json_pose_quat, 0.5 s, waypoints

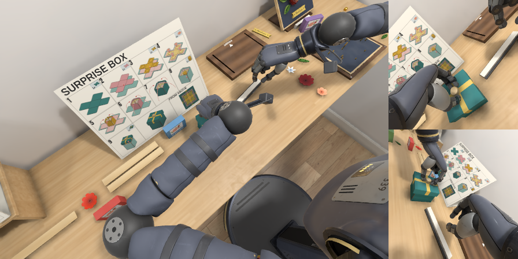R 470 -118 143, 14 16 -98, 63 75 21, 4, tips 15 33 124, 16 61 125, 6 44 74, -10 40 66, -21 39 60. L 468 70 97, 0 -2 -100, -98 19 -1, 19, tips 15 -29 124, 24 -63 125, 6 -63 125, -10 -43 56, -22 -42 51. Base. Camera 255 275 653, 36 -20 -91, -60 -80 -6
{"right": {"position": [0.470, -0.118, 0.143], "rotation": [0.036, 0.341, 0.934, 0.099], "gripper": 0.004, "thumb": [0.015, 0.033, 0.124], "index": [0.016, 0.061, 0.125], "middle": [0.006, 0.044, 0.074], "ring": [-0.010, 0.040, 0.066], "little": [-0.021, 0.039, 0.060]}, "left": {"position": [0.468, 0.070, 0.097], "rotation": [0.006, 0.634, -0.773, 0.010], "gripper": 0.019, "thumb": [0.015, -0.029, 0.124], "index": [0.024, -0.063, 0.125], "middle": [0.006, -0.063, 0.125], "ring": [-0.010, -0.043, 0.056], "little": [-0.022, -0.042, 0.051]}, "base": [0.000, 0.000, 0.000]}

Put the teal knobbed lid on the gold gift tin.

{"right": {"index": [0.015, 0.061, 0.126], "middle": [0.007, 0.043, 0.074], "ring": [-0.010, 0.041, 0.065]}, "left": {"position": [0.468, 0.071, 0.096], "rotation": [0.002, 0.639, -0.769, 0.008], "gripper": 0.047, "thumb": [0.015, -0.014, 0.124], "index": [0.024, -0.074, 0.125], "middle": [0.006, -0.076, 0.125], "ring": [-0.010, -0.041, 0.061], "little": [-0.021, -0.040, 0.057]}, "base": [0.000, 0.000, 0.001]}
